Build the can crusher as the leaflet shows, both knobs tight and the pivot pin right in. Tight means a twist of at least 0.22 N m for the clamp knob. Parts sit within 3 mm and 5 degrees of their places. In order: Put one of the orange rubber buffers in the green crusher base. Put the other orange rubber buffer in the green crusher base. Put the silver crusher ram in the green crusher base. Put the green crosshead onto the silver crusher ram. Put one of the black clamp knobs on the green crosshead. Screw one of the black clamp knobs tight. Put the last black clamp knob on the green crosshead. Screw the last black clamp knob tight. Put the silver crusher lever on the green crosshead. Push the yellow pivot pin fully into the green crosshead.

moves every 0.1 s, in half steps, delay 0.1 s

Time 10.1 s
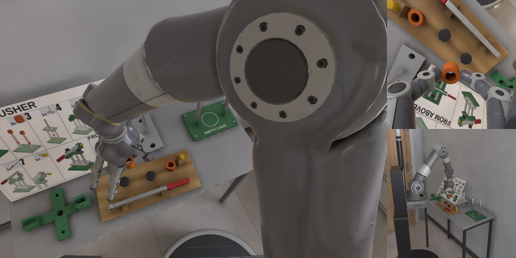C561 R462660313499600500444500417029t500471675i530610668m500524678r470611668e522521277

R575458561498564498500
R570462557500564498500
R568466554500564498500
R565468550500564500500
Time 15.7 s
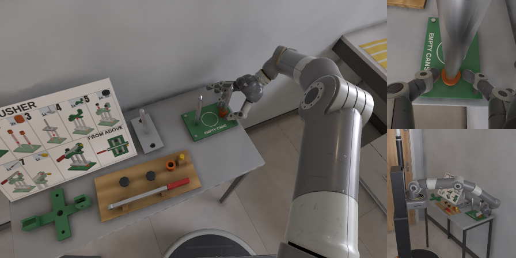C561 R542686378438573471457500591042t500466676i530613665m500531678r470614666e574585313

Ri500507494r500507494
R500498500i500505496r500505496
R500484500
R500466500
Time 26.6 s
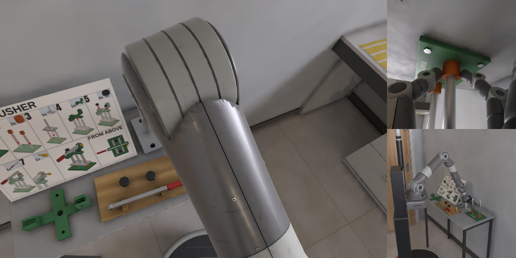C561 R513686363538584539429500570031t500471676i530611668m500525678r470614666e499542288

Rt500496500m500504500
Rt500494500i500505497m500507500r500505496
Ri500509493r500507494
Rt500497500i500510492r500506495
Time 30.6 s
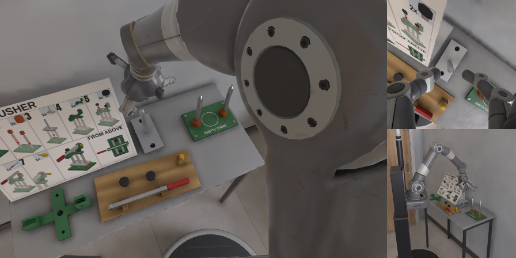C561 R467644352480597517555496584038t500468676i530625657m500529678r470625657e522517272

R500568502
R500578500
R500580500
R502574500
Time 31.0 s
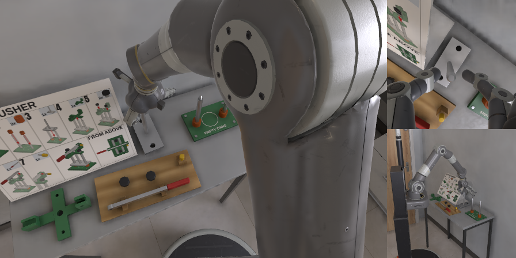C561 R467659352481597517555497584038t500468676i530625657m500529678r470625657e519523279

R502566498
R500548498500500502500
R500530500
R500512500
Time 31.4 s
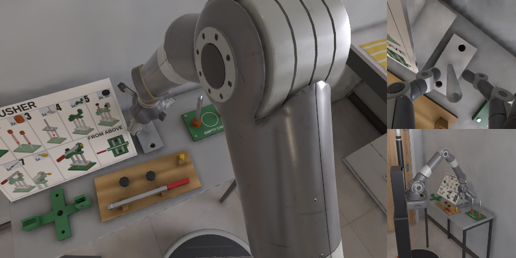C561 R467672352480597516555497584038t500468676i530625657m500529678r470625657e517530286

hold
hold
Rt500504500m500496500
Rt500505500m500495500
Rt500505500m500495500
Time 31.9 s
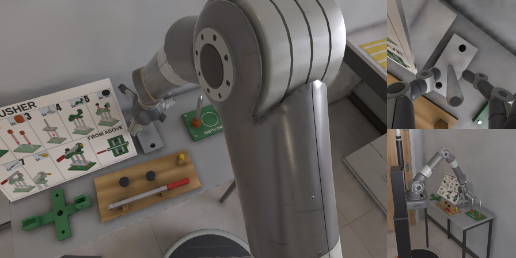C561 R467673352480597517555497584036t500469676i530625657m500529678r470625657e517531287

Rt500505500m500495500
Rt500505500m500495500
Rt500505500m500495500
Rt500505500m500495500
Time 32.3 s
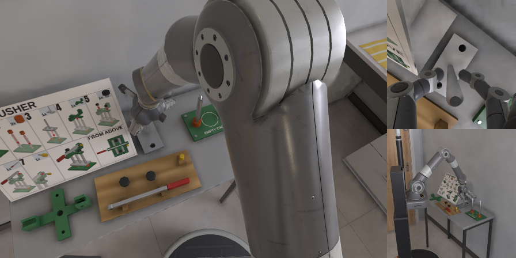C561 R467673352480597517555497584024t500475676i530625657m500522678r470625657e517531287

Rt500505500m500495500
Rt500505500m500495500
Rt500505500m500495500
Rt500502499m500496498r500499501
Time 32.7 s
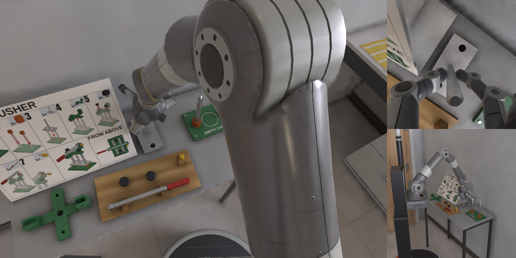C561 R467673352480596517555497584013t500481676i530625657m500517679r470625657e517531287

Rt500507497i500495504m500488495r500494505
Rt500512494i500493506m500480490r500493506
Rt500514494i500493506m500479490r500492506
R502496500i500492506m500479490r500492506
R502482500i500492506m500479491r500492506
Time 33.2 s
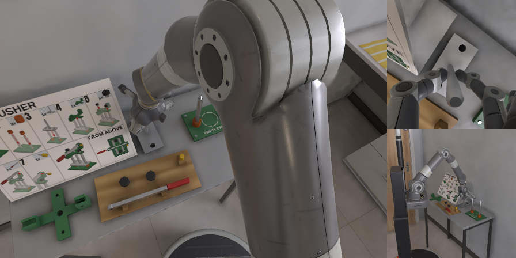C561 R467673352480597517555497584010t500482675i530619662m500515677r470618662e516531287

R500466500i500492506r500492505
R500458500i500492505r500492505
R500458500i500492505r500492505
R500474500i500493504r500492505
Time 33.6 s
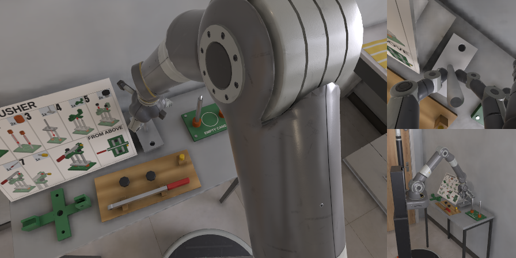C561 R467667352480596517555497584010t500482675i530609669m500515678r470608669e518528284

Ri500493504r500492505
hold
hold
R512482498i500497501e515492495
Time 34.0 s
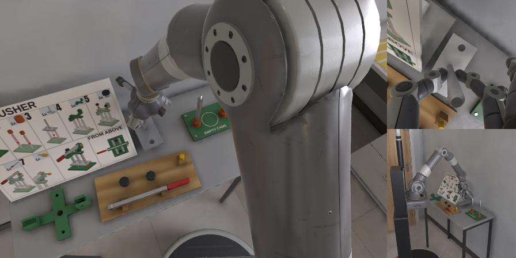C561 R467665352480597517555497584010t500482675i530601674m500515678r470599675e518526283

R522466496
R535446492500494498500i500497501
R547432490499484496500i500497501
R558416493499472496500
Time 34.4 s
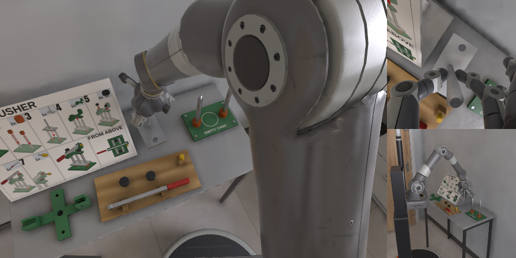C561 R471658351480597516553496585010t500482675i530597675m500515678r470598676e523523280

R568406495497462496500
R569408499497454494500
R563416502497450494500
R558426505495448495500
